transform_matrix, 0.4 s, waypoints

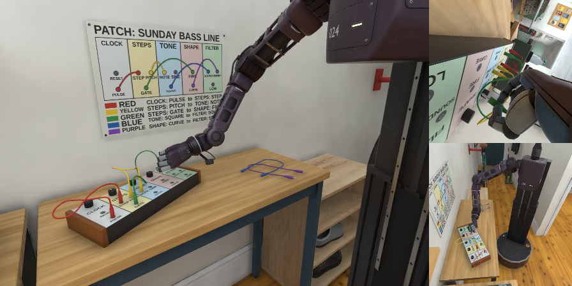R 495 -325 93, 86 -34 -38, 35 94 -5, 1, tips 16 29 90, 16 46 91, 6 38 53, -9 36 47, -18 36 43. Base. Camera 365 401 378, -7 -96 -28, -100 8 -2
matrix: -0.372 0.348 0.861 0.495 0.091 0.936 -0.340 -0.325 -0.924 -0.048 -0.380 0.093; gripper: 0.001; thumb: 0.016 0.029 0.090; index: 0.016 0.046 0.091; middle: 0.006 0.038 0.053; ring: -0.009 0.036 0.047; little: -0.018 0.036 0.043
base: 0.000 0.000 0.000

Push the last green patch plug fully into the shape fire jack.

matrix: -0.370 0.349 0.861 0.496 0.083 0.935 -0.343 -0.327 -0.925 -0.056 -0.375 0.087; gripper: 0.000; thumb: 0.017 0.033 0.088; index: 0.017 0.043 0.089; ring: -0.009 0.036 0.046; little: -0.018 0.035 0.043
